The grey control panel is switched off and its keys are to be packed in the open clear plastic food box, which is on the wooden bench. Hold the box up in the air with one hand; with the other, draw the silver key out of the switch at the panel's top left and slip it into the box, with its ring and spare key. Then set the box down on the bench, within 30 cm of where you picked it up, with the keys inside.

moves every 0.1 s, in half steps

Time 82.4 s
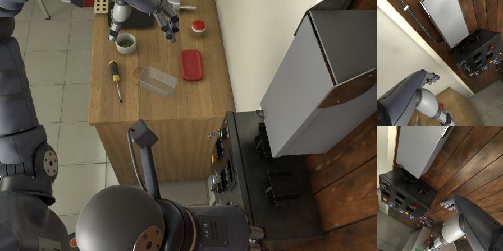C562 R515620264500600500600500509096t515488623i521606624m504606625r487607622l472604602e471613194 L484620358500600500400500491096t515512623i521394624m504394625r487393622l472396602e404626369

hold
Rm500498500
Ri498500500m500481499r500489501l500498501
Ri496500500m500456485r500458494l502476507
Ri495500500m502444462r502436467l506446496
Ri496500500m502457456r503447447l507438468
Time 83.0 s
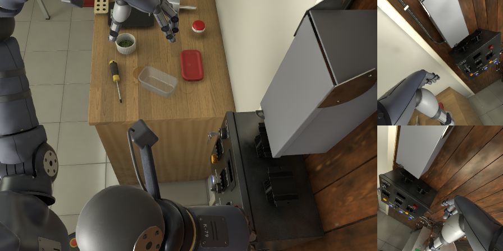C562 R515620264500600500600500509077t515488623i517605624m505554601r488552605l475565607e471613194 L484620358500600500400500491096t515512623i521394624m504394625r487393622l472396602e404626369

Rm502480467r502475452l504460454
hold
Rm500498493l501500485
Rt500501500i500497501m500500495r500500497l501500494
R500502504504504500500t500509501i500486501l501500496 L499512506500498500500
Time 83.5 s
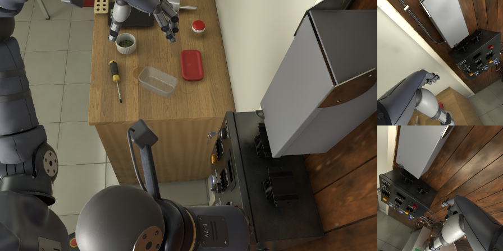C562 R515620264500600500600500509070t515489623i515604624m506543575r490540566l479539562e471613194 L484620358500600500400500491096t515512623i521394624m504394625r487393622l472396602e404626369

R499504510508510501500t500512501i500484501 L500532518500494502500
R500508518514516502500t500515501i500486500 L498554534498490502500
R501510526520520500500t500513500i500488500 L499574546498484502500
R500512530524524501500t500513500i500487500 L498588554498482502500
R500512530526526503500t500513500i500487500 L499592556498482502500
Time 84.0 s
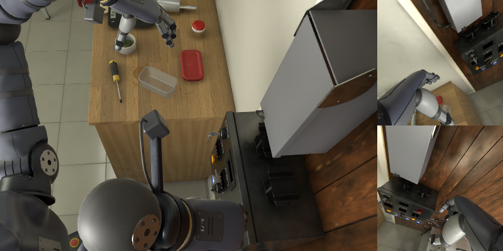C562 R515623271501598517600501491038t515509624i515580625m506544574r490540566l479539560e472613195 L484639369499600498402498478096t515512623i521394624m504394625r487393622l472396602e401638378

R501512528526528503500t500512500i500488500 L500592554498482504500
R503512529526528503500t500510500i500489500 L498592554500482504500
R503512527526526503500t500509500i500496500 L498592554500480502500
R503510527526526503500t500509500i500496500 L497592556500480502500
R501508522522524503500t500502499i500495499 L498580550500484502500e524604531
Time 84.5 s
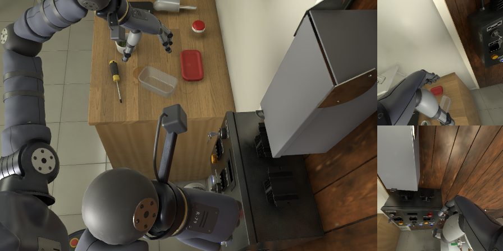C562 R516625279505592540594509467017t515524624i516569625m506543574r490540566l479539560e472613196 L483664384497600496408496461096t515512623i521394624m504394625r487393622l472396602e402663389

R502508518516518502500t501511497i502484496m500500498r500501498l500500498 L502562536500488502500e505560513
R500506514514514502500t500502500i500498500m500500501r500500501l501500500 L501550528502490502500e466512496
R501504510516514502500t501510498i501493498m500500499r500500499l500500499 L494550530502488502500e439484485
R499504512520520504500t499495501i498507502m500500501r500500501l500500501 L494564537500486500500e434476478
R500508520522524505500t499498501i498505501 L494582550498482500500
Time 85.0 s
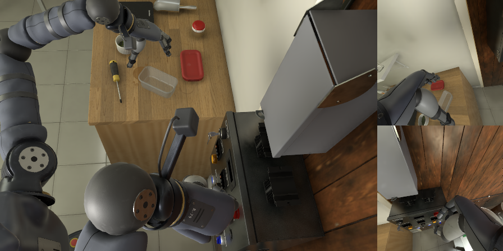C562 R516627283509585551588517456006t516531623i517560624m506543573r490540565l479539559e473613198 L483678392497600495412495452096t515512623i521394624m504394625r487393622l472396602e394668388

R503510527524526505500m500500501r500500501 L497592558498480500500
R505512529526526505500 L499594560500480500500
R505510525526526505500 L499594558500480500500
R504508521526526505500i500501500 L497590556500480498500
R502508516526526505500 L495588556502480498500
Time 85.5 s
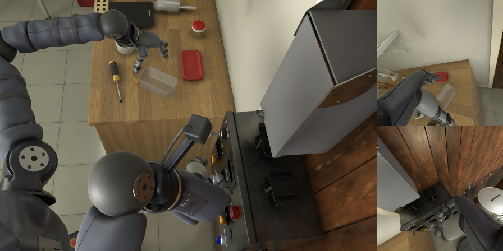C562 R518629292522571567573534440013t515527624i515566625m506543574r490540566l478539560e472614200 L483705410499600493424495435096t515512623i521394624m504394625r487393622l472396602e385666385

R502510518526526505500e493496507 L495590556502482498500
R504510521525526507500e493496507 L497592558500482498500
R503510523525524507500 L499592558500480498500
R504510521525524507500 L499592558502480498500
R504512517525526507500 L497590556502480496500
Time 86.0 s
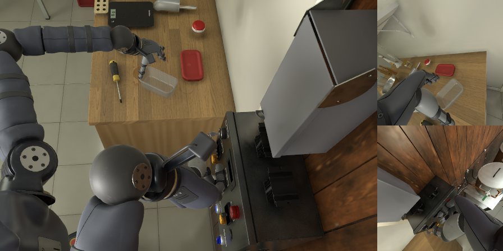C562 R519631298535555576555553436013t515527624i515566625m506543574r490540566l478539560e472613203 L482731426501600494437496423096t515512623i521394624m504394625r487393622l472396602e389667386

R502512514525526507500 L495588556502480496500
R500510516525526507500 L495588556502480496500
R500510516525524509500 L497588556502480496500
R502510516525524509500 L498584554502482496500
R503510512521522507500 L499570546502486498500
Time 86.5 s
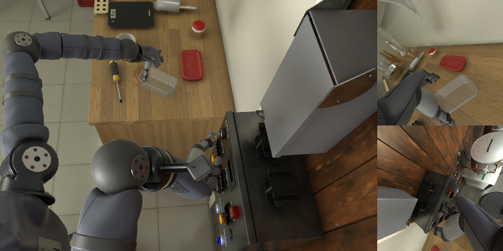C562 R520634302550540577535572440013t515527624i515566625m506543574r490540566l478539560e471613206 L481754441505600496451499413096t515512623i521394624m504394625r487393622l472396602e398673390

R501508510517516506500 L498550534502488498500
R500504504510508503500 L498526518
hold
hold
hold
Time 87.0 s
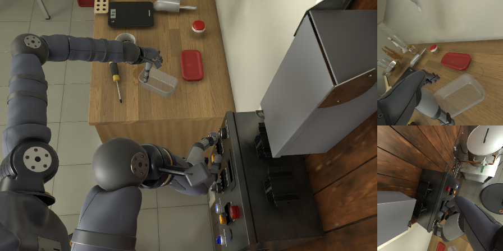C562 R520635303553536576531576442013t515527624i515566625m506543574r490540566l478539560e471613207 L481759444506600497454500411096t515512623i521394624m504394625r487393622l472396602e402676391

hold
hold
R500502502506506503500 L500518498
R502506504512512503500 L500536498
R501510510517516506500 L500550498
R501512512521520509500 L498556498t500496501i500504501m500504500r500504500l500503502
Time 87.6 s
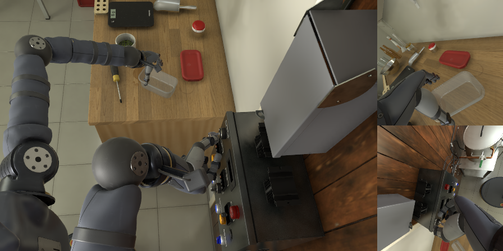C562 R521635304558532575524581446013t515527624i515566625m506543574r490540566l478539560e471613207 L481766444506600497454500411096t515512623i521394624m504394625r487393622l472396602e404678392

R500514514523524509500 L500550498m500505500r500505500
R500514514523524509500 L500536500i500505501m500505500r500505500l500503502
R499512512525524509500e513510512 L500520500t500493500i500506500m500505500r500505500l500504502
R499512510525524509500e525518511 Lt500498500i500501500m500505500r500505500
R501516512525524511500e525518511 Lm500505500r500505500l500503502
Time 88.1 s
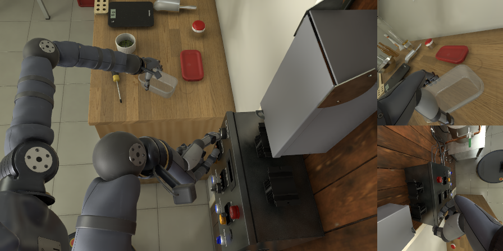C562 R521639307572522566506593463013t515527624i515566625m506543574r490540566l478539560e473615211 L481774444506600497455500411090t516506624i521401625m504401625r488401622l472401605e408681393

R500516514523522511500e523518513 Lm500505500r500505500
R499512512519518508500e521518509 L500502500m500505500r500505500l500502501
R497510508515514506500e513512506 Lm500505500r500505500l501505502
R498506504510508503500 Lm500505500r500505500l500505502
Lm500505500r500505500
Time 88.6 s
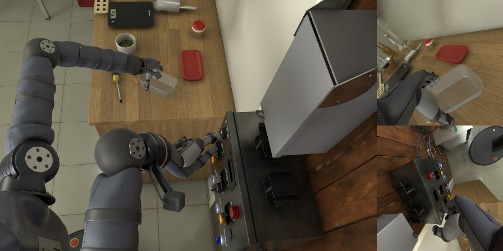C562 R521642310580517558495598478013t515527624i515566625m506543574r490540566l478539560e477618213 L481774444506600497455500411090t515508624i521398625m504408625r488408621l473408608e408681393

Lt500492502i500504501m500501500r500501500l499500500
Lt500486502i500507501m500501500r500501500l500498499
Lt500480503i500509502m500502500
L500496500m500504500r500502500
Re502492498 L500492500t499484502r500503500l500499500e498494500
Re504486498 L500484500m500505500e500486500
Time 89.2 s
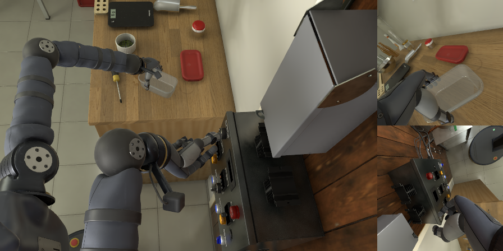C562 R521642310580517558495598478013t515527624i515566625m506543574r490540566l478539560e477618213 L481773444506600497454500411085t516504625i521400625m504408625r487408621l473410609e407680393

R500502498e506480499 L502478500e502478500
Re506478497 L500472500e500474500
Re508474499 L500466500t499486502l500499500e500468500
Re508470499 L498462500e500464500
Re508466499 L500460498e500460500
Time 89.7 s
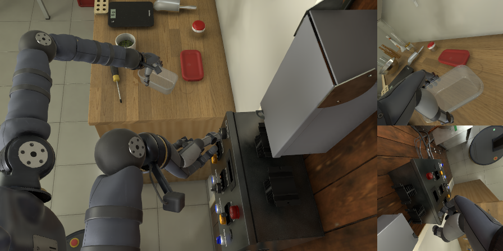C562 R521642310580517558495598478013t515527624i515566625m506543574r490540566l478539560e479611213 L481765444506600497455500411085t516504624i521400625m504408626r487408621l472409608e407672393

Re508466501 L500460498e500460500
Re510468501 L500458500e500460500
Re510468503 L500458500e500458500
Re508466503 L500456500e500458500
Re508466503 L500460498e500460500
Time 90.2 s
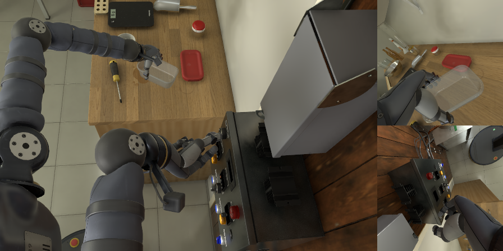C562 R521642310580517557495598478013t515527624i515566625m506543574r490540566l478539560e481602213 L481755444506600497454500411085t516504624i521400625m504408626r487408621l473409609e407661393

Re507468505 L498462498e500462500
Re507472505 L500466498e500466500
R500498500e505478505 L500470500e500470500
Re503482504 L500476500e500476500
Re504486502 L500482500t498485502i499508502r501504500e500482500
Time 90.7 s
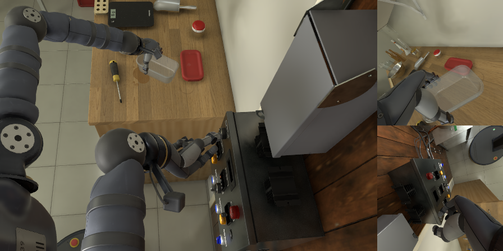C562 R521642310580517557495597478013t515527624i515566625m506543574r490540566l478539560e483595214 L481746444506600497454500411085t516504624i521400625m504408626r487408621l473409609e407652393

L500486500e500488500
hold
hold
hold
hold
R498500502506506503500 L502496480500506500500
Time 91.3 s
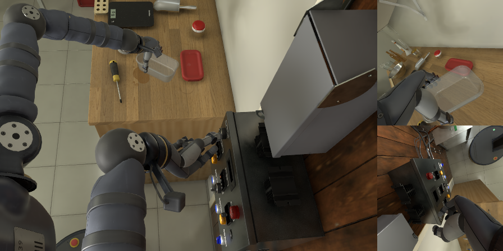C562 R521642310580517558495597478013t515527624i515566625m506543574r490540566l478539560e483594214 L481744444506600497454500411085t515505624i521400626m504408626r488408621l473409609e407651393

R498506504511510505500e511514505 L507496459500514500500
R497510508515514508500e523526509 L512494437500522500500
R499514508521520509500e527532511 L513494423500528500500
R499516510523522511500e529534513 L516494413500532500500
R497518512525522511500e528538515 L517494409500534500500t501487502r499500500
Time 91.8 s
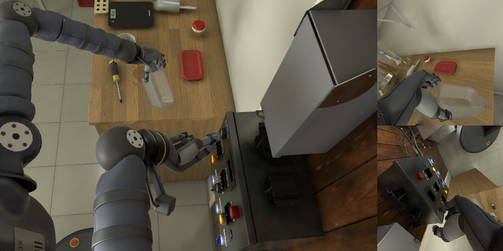C562 R521645312587515547485599495013t515527624i515566625m506543574r490540566l478539560e489600217 L484743427505600496437500423070t514494626i521406627m504412625r488411621l473409609e403648392

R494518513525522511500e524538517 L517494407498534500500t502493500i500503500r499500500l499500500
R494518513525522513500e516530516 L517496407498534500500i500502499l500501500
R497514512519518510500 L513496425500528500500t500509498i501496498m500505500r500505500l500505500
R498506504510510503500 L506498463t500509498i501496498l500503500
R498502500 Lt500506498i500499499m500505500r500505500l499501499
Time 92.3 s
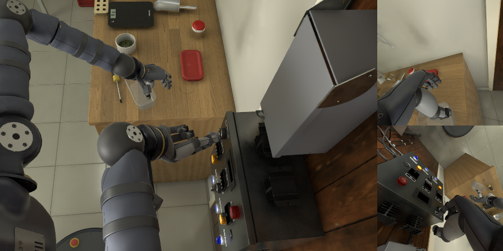C562 R520649314593515535478596516013t515527624i515566625m506543574r490540566l478539560e492607220 L488742407504600495419500441068t515495625i521407626m504416625r487414621l473416611e401646391

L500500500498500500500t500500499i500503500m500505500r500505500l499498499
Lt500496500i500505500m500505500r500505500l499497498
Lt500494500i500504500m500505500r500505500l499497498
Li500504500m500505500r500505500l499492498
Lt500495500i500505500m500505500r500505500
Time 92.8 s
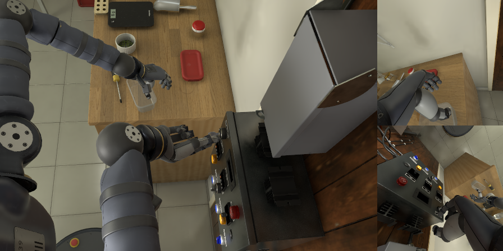C562 R520649314593515535478596516013t515527624i515566625m506543574r490540566l478539560e492606220 L488742407504600494419500441058t515490624i521412626m504423625r487421621l473417611e401646391

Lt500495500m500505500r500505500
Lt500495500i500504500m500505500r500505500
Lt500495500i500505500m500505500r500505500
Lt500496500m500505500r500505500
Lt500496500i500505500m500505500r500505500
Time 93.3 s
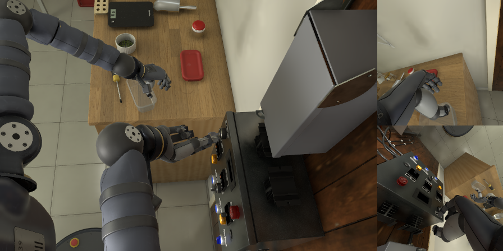C562 R520649314593515535478596516013t515527624i515566625m506543574r490540566l478539560e492606220 L488742407504600494419500441044t515484624i521419626m504431626r487429621l472410609e401646391

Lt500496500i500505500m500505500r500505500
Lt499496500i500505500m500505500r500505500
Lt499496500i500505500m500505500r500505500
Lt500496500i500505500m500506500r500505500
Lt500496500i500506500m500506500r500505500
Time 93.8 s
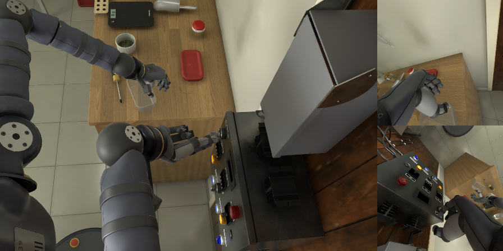C562 R520649314593515535478596516013t515527624i515566625m506543574r490540566l478539560e492606220 L488742407504600494419500441031t515478624i521426626m504439626r487437621l472410609e401646391

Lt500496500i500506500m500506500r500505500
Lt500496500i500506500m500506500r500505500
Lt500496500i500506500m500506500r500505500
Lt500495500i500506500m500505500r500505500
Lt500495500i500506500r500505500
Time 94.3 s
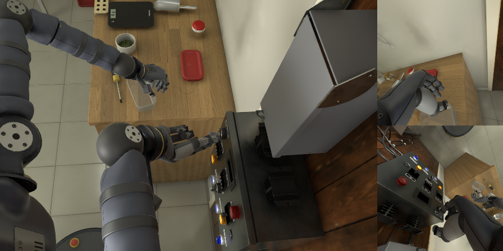C562 R520649314593515535478596516013t515527624i515566625m506543574r490540566l478539560e492606220 L488742407504600494419500441016t515473624i521435626m504448626r488444622l472410609e401646391

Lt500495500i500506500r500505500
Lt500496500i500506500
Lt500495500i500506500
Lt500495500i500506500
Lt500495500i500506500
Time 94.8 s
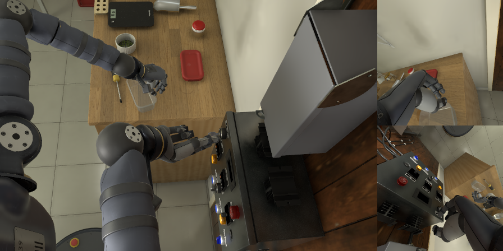C562 R520649314593515535478596516013t515527624i515566625m506543574r490540566l478539560e492606220 L488742407504600494419500441004t515465625i521444626m504449626r488449622l472410609e401646391

L496504503500502500500t500505500i500492500m500490500r499488500l501523501
L486510516500504500500t500515500i500484500m500479500r499476502l502514501
L474520531500508500500t500524500i500475500m500468501r498470501l500501499
L463530544500512500500t500527500i500474500m500471500r500474500l499485499
L463530544500512500500t500527499i500471499m500473499r501475499l500481497
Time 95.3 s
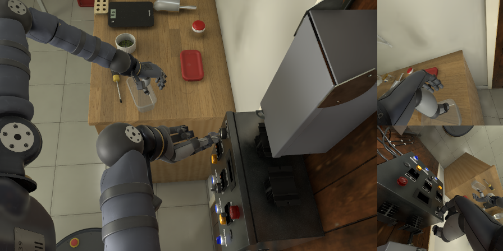C562 R520649314593515535478596516013t515527624i515566625m506543574r490540566l478539560e492606220 L483746413504600494416500446048t515485625i521423626m504420627r486420623l472417610e401645391

L474520529500508500500t500527498i500474499m500479500r502473499l501484495
L488512517500506500500t500519498m500481499r501480499l500485493
L493508511
L491508509500502500500i500496499
L491506511500504500500
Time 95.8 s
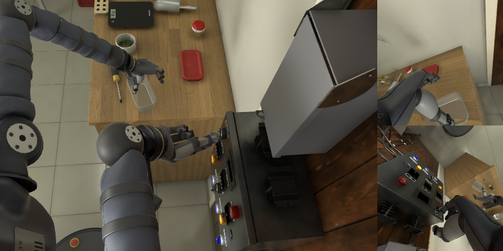C562 R520649314593515535478596516013t515527624i515566625m506543574r490540566l478539560e492606220 L478750419503600494413500450096t515512623i521397625m504394625r488394622l472397603e404645392

L488508513
L488508513502504500500l500499499
L490506517e518490500
L488506515500502500500e530484502
L484514518500504500500e536490502
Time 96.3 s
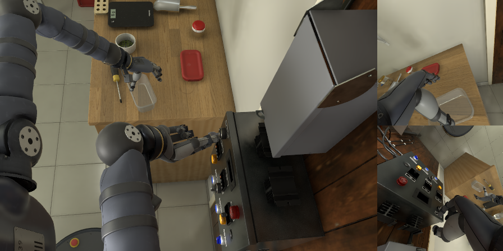C562 R520649314593515535478596516013t515527624i515566625m506543574r490540566l478539560e492606220 L475752423503600494412500453096t515512623i521395625m504394625r488393622l472399604e409642392

L477522527500510500500e536506504
L467528536500512500500e526520505
L467528536498510500500
L472522531500508500500
L482512518
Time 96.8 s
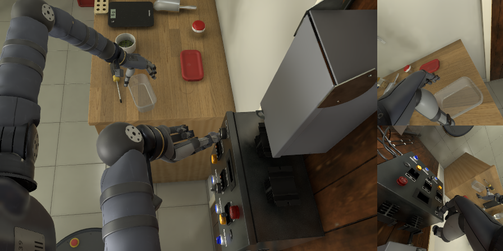C562 R520649314593515535478596516013t515527624i515566625m506543574r490540566l478539560e492606220 L469758430503600493408500461096t515512623i521395625m504394625r488393622l472399604e414646393

hold
hold
hold
hold
hold
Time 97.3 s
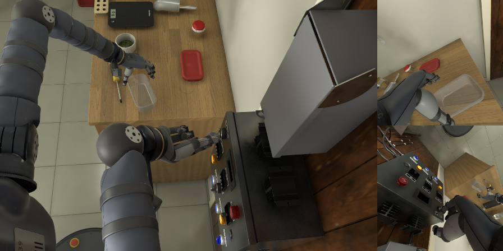C562 R520649314593515535478596516013t515527624i515566625m506543574r490540566l478539560e492606220 L468759432503600494408500462096t515512623i521395625m504394625r488393622l472399604e414647393

hold
hold
hold
hold
hold
hold
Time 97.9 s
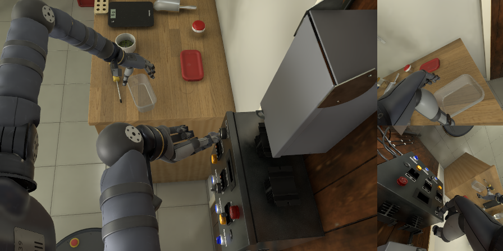C562 R520649314593515535478596516013t515527624i515566625m506543574r490540566l478539560e492606220 L467759432503600494408500462096t515512623i521395625m504394625r488393622l472399604e414647393

hold
hold
hold
hold
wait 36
R500504502506504503500 L500518500
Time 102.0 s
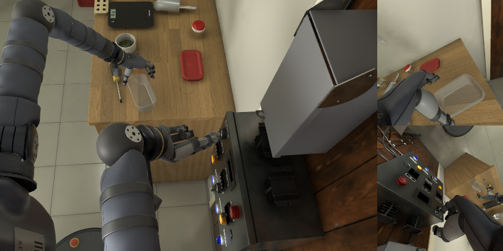C562 R520649314593515534478596517013t515527624i515566625m506543574r490540566l478539560e492606220 L468759432503600494408500462096t515512623i521395625m504394625r488393622l472397603e414647393

R498508504509510505500 L500538500
R497512510513514508500 L498552500
R494514513519516510500 L500556502t500491502i500504501m500505500r500504500l500504502
R494516513521518511500 L500550500t500490502i500505501r500505500
R495518511523520511500 L502536500500500500500t500491501m500506500r500505500l500504502
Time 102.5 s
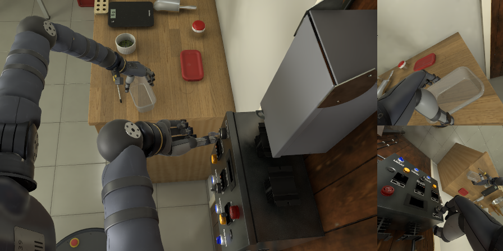C562 R519653317595518523474590535013t515527624i515566625m506543574r490540566l478539560e493609223 L468772432503600494408501462094t515508624i521400626m504398625r488398622l472403606e411661393

R495518511523520513500 L500520498t500499500i500496499m500505500r500505500l500505502
R494520513523520513500 Lm500506500r500505500l500505502
R494520517523518513500 Lm500505500r500505500l500505502
R494520517521518513500 Lt500498501m500505500r500505500l500506501
R494514513517516510500 Lm500505500r500505500l499500500
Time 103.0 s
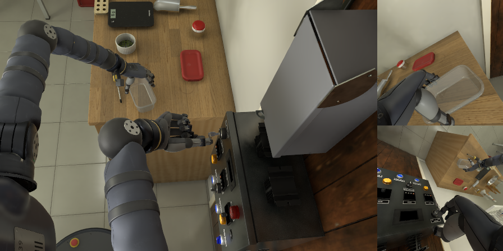C562 R518659320596526510473577557013t515527624i515566625m506543574r490540566l478539560e494613227 L468774432503600494408500462094t516510623i521396625m504406625r488405622l473412610e411664392

R495510507513512508500 Lm500505500r500505500l500499500
R498506504507506505500 Lm500505500r500505500
Lm500505500r500505500
Lt500494501i500502500m500501500r500499500l500496499
Lt500487502i500505501m500502500r500498500
L500498500t500482503i500507502m500503500
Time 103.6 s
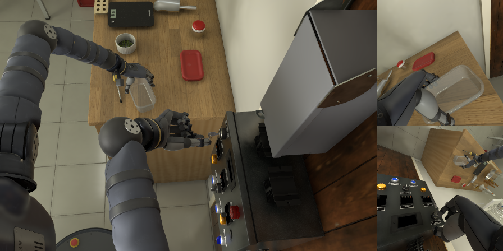C562 R517660321595529508473574562013t515527624i515566625m506543574r490540566l478539560e494614228 L468774432503600494408500462090t516508624i521396625m504409625r488408622l473408608e411664392

R498500500 L498482500t500482503i500507502m500504500r500501500
R498502502502502500500 L498458500
R498502502504504502500 L503430494500502500500
R498504502506504503500 L508414483500504500500i499507502
R498504500506504503500 L512412463500508500500
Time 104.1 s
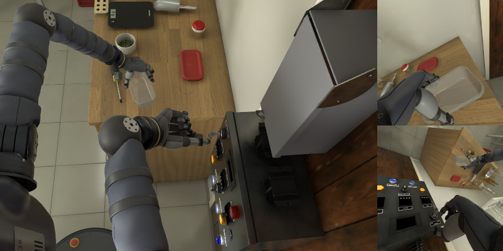C562 R517660322595530506473572564013t515527624i515566625m506543574r490540566l478539560e495615229 L468761431502600494407500463088t515506624i521397625m504409625r488408622l473408608e414648393

R498504500505504505500 L519420442500512500500
R498504504507506505500 L523440424500516500500
R497506506507508505500e505516505 L527462413498518500500
R495508505509508505500 L529478407498520500500
R497508508509508505500e509524505 L531486405498520500500
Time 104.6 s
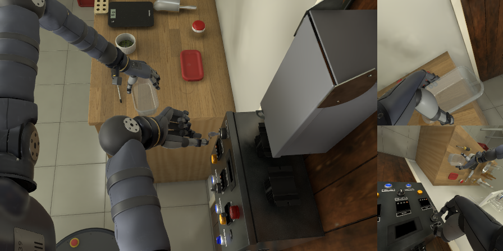C562 R516662322594534503474566571013t515527624i515566625m506543574r490540566l478539560e496618230 L475747410502600494403500477087t515506624i521397625m504409625r488408622l473408608e413632390

R497508508509508505500e507522507 L534488403500520500500
R497508506509508505500 L532488403500522500500
R495506505509506505500 L532488401498522500500
R495506505507506505500 L530488403498520500500
R495508505507508505500 L532488401500520500500
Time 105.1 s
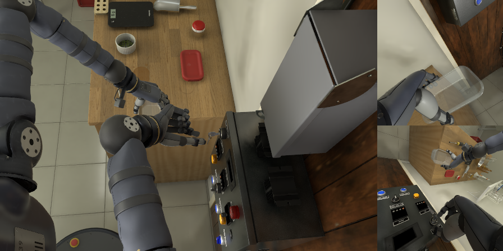C562 R515664324592538499476558578013t515527624i515566625m506543574r490540566l478539560e497622232 L483744384500600493400500496087t515506624i521397625m504409625r488408622l473408608e407636391

R495508505509508507500 L532490403500522500500
R497508508509508507500 L534490403498522500500
R499508506509508505500 L534490403498520500500
R497506506507506505500 L534488401500520500500
R496506503507506505500 L532488403500520500500
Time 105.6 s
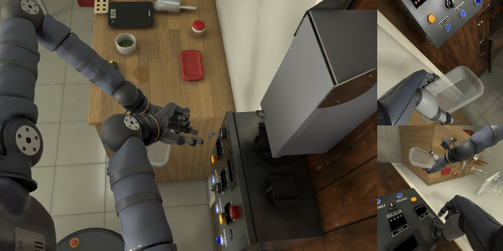C562 R514667326590544496479551584013t515527624i515566625m506543574r490540566l478539560e497624233 L492741358499600493401500516087t515506624i521397625m504409625r488408622l473408608e409647393

R496506503507506505500 L532488403500522500500
R496504503506504503500 L532488403498522500500
R498502504504504502500 L531488409498520498500
R500504504504504502500 L528490419500516498500
R500502502504502502500 L522492436500514500500e539546493
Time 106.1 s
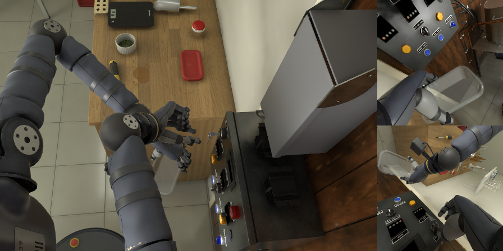C562 R513668327588547494481546587013t515527624i515566625m506543574r490540566l478539560e497626234 L501738333498600494406500534087t515506624i521397625m504409625r488408622l473408608e419665392

R498502500 L514494453498510500500e533528492
R498500500 L507496475
R498500500500502500500 L501498492500502500500
hold
hold
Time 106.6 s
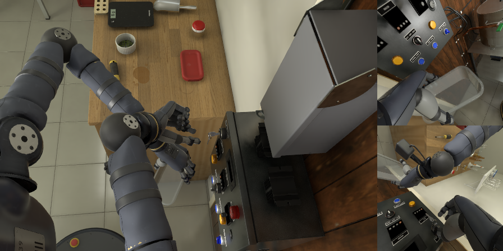C562 R513668327588548494482545588013t515527624i515566625m506543574r490540566l478539560e497626235 L503737327497600494408500539087t515506624i521397625m504409625r488408622l473408608e423669392

R512502503
R525502507
R535504510 L500500498
R537506510
R533506508
